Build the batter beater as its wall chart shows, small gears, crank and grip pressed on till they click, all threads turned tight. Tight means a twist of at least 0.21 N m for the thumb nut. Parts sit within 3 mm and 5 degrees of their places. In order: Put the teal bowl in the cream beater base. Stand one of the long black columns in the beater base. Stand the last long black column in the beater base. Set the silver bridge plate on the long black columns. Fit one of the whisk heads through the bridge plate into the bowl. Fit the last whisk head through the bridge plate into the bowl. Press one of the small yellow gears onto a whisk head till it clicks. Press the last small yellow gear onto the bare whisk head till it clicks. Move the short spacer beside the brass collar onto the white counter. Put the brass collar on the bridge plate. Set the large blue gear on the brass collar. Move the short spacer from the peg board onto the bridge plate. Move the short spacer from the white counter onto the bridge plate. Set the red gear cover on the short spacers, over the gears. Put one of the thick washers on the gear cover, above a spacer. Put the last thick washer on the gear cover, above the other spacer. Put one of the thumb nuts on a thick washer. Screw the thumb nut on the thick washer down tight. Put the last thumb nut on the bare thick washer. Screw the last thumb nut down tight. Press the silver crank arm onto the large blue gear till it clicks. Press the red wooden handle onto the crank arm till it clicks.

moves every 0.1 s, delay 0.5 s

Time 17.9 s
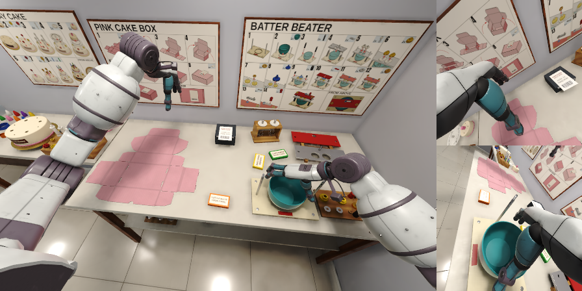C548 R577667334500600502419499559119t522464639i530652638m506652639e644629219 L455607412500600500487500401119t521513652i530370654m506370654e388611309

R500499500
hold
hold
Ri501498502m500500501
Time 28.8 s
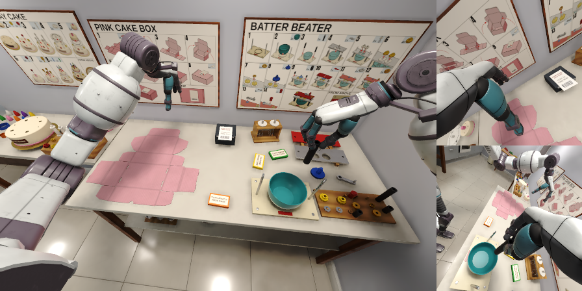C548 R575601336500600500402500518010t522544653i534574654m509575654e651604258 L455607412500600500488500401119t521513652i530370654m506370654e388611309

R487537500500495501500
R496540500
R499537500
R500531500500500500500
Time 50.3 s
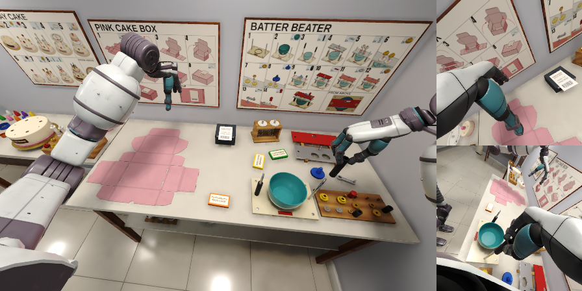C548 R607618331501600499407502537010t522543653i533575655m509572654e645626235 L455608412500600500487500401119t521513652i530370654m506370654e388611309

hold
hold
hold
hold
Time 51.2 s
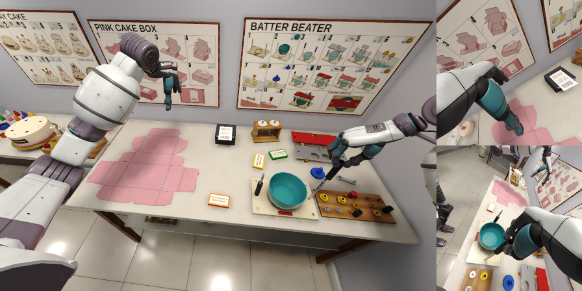C548 R607621331500600499407500536010t522542653i533575655m509572654e647623232 L455607412500600500487500401119t521513652i530370654m506370654e388611309

R500505501
hold
hold
R500500500
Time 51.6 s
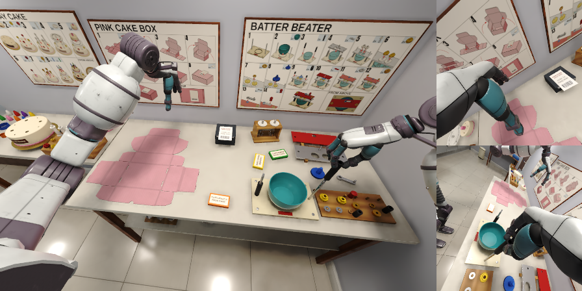C548 R607624331498600499407499536010t522543653i533575655m509572654e650621230 L455607412500600500487500401119t521513652i530370654m506370654e388611309

hold
R500502499
R500508500
R500516500
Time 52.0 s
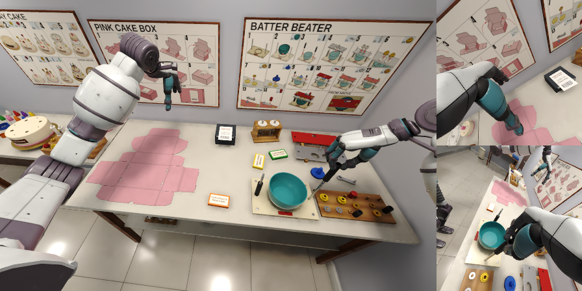C548 R607626332498600499407498536010t521543653i533575655m509572654e650621229 L455607412500600500487500401119t521513652i530370654m506370654e388611309

R500525500
R500530500
R500533500
R501533500
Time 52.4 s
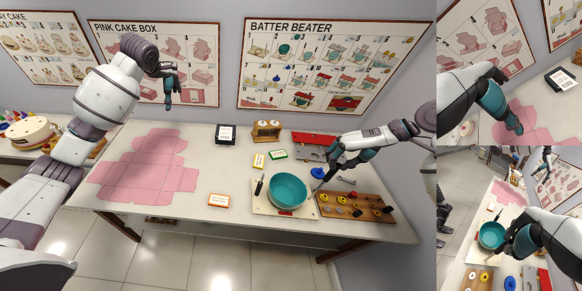C548 R607627332498600499407498536010t521543653i533575655m509572654e650621228 L455607412500600500487500401119t521513652i530370654m506370654e388611309

R501534500
R500533500e490512492
R500533500
R500532500
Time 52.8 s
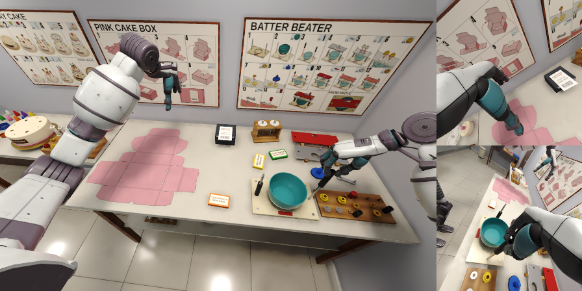C548 R607639332498600499407498536010t521543653i533575655m509572654e648625224 L455607412500600500487500401119t521513652i530370654m506370654e388611309

R500529500
R500523500
R500517500
R500513500
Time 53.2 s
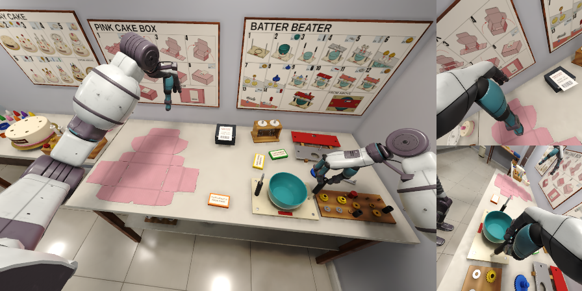C548 R607654332498600499407498536010t521543653i533575655m509572654e644630221 L455607412500600500487500401119t521513652i530370654m506370654e388611309

R500510500
R500507500t500509497i499494498m500496498
Rt500503499i500498499m500498499
Rt500499500i500501500m500501500
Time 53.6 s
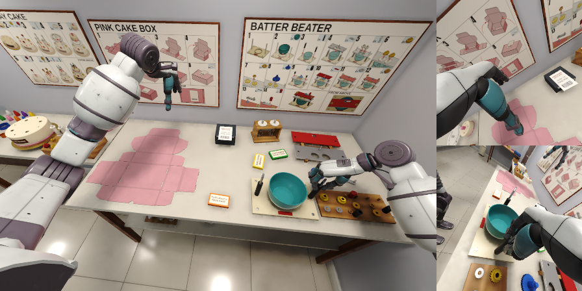C548 R607664332498600499407498536010t521543653i533575655m509572654e642633219 L455607412500600500487500401119t521513652i530370654m506370654e388611309

hold
Ri500501500m500501500
Rt500499500i500501500m500501500
Rt500497500i500503500m500503500
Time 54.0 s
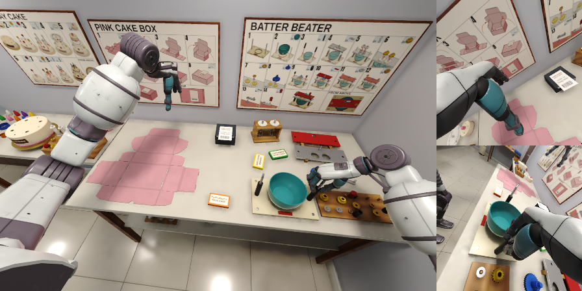C548 R607667332498600499407498536012t521542653i534575654m509572654e641633218 L455607412500600500487500401119t521513652i530370654m506370654e388611309

Rt500493500i500507500m500509500
Rt500493500i500507500m500510500
Ri500504500m500506500
Rt500498500i499500500
Ri500499500
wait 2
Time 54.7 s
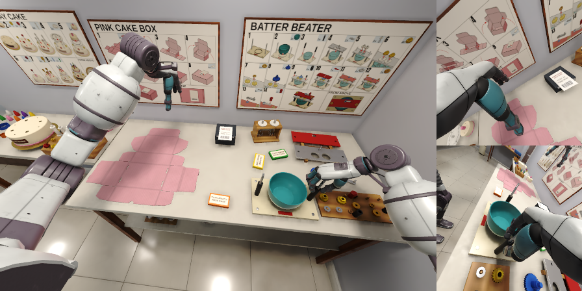C548 R607667332498600499407498536024t521536653i534581655m509579654e641633218 L455607412500600500487500401119t521513652i530370654m506370654e388611309

R500492500
R500482500
R500469501
R500461500t500498500i500502500m500502500e508491509
R501454500t500495500i500505500m500505500e509489512
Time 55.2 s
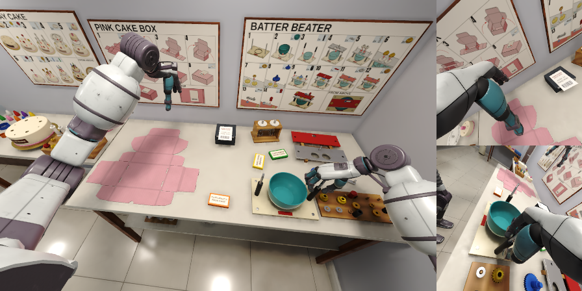C548 R607667332498600499407498536030t521533653i534583655m509583654e641633218 L455607412500600500487500401119t521513652i530370654m506370654e388611309

R501455502499502500500t500492500i500508500m500508500
R507466511499507500500t500490500i500510500m500510500
R512484519500511500500t501489500i500511500m500511500
R515499525500515500500t501488500i500511500m500511500
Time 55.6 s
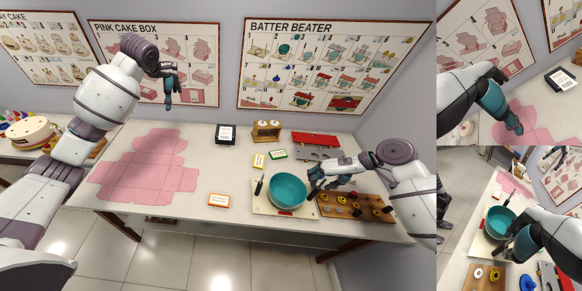C548 R607655332498600499407499536030t521533653i534583655m509584654e644630220 L455607412500600500487500401119t521513652i530370654m506370654e388611309

R517506528500517500500t500488500i500511500m500511500
R517510529501517500500t500489500i500511500m500511500
R517511529501517500500t500489500i500511500m500511500
R517512529501517499500t500489500i500511500m500511500
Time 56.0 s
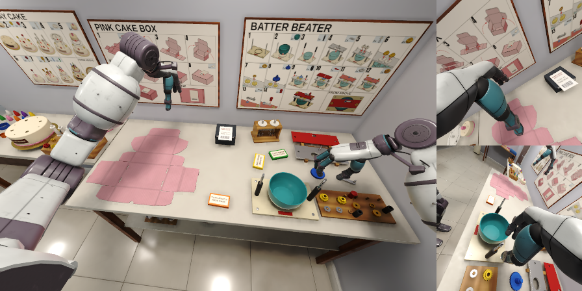C548 R610641336498600499410499544052t521522653i534595655m509595654e647626226 L455607412500600500487500401119t521513652i530370654m506370654e388611309

R517512529501518499500t500489500i500511500m500511500e490508511
R517513529501518499500m500507500
R517513528501517499500
R517513529501517499500
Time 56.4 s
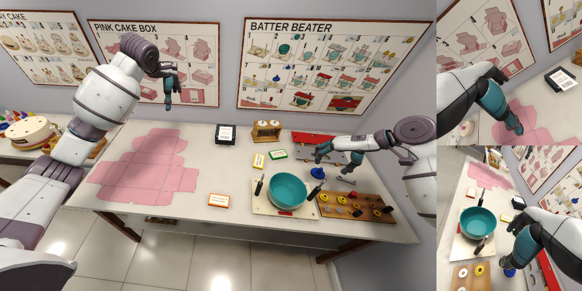C548 R617645347498600499424499565081t521508653i534609655m509609655e645628230 L455607412500600500487500401119t521513652i530370654m506370654e388611309

R518512529501518499500
R517512529501518499500
R517513529501517498500
R517513529501517498500
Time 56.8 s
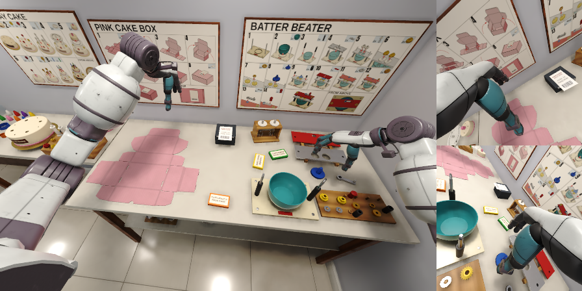C548 R624650360498600499443500582102t521497653i534620655m509619655e641630235 L455607412500600500487500401119t521513652i530370654m506370654e388611309

R517512529501517499500
R517512529501518499500
R517514528501518498500
R517516528501517498500
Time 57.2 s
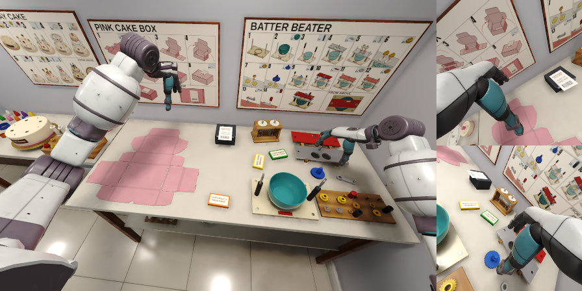C548 R632655372498600499465500594103t521496653i534620655m509619655e637632242 L455607412500600500487500401119t521513652i530370654m506370654e388611309

R516518527500516498500
R515521525500515498500
R512526522501513499500
R509528515501509499500
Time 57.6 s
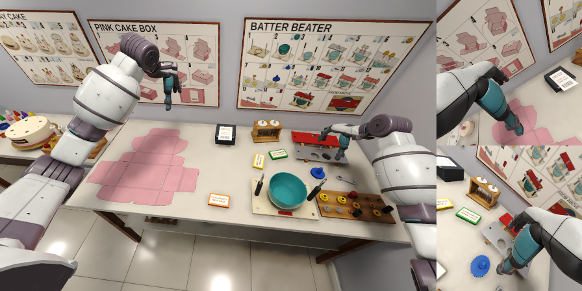C548 R639660384499600500490500600103t521497653i534620655m509619655e633633251 L455607412500600500487500401119t521513652i530370654m506370654e388611309

R505527509501506499500
R503522504
R500518501
R500512500
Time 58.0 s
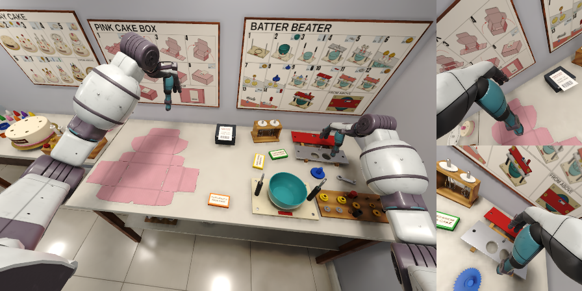C548 R646668395499600499512501599103t521497653i534620655m509619655e627634259 L455607412500600500488500401119t521513652i530370654m506370654e388611309

R500508500500500499500
R500504500
R500502500
hold
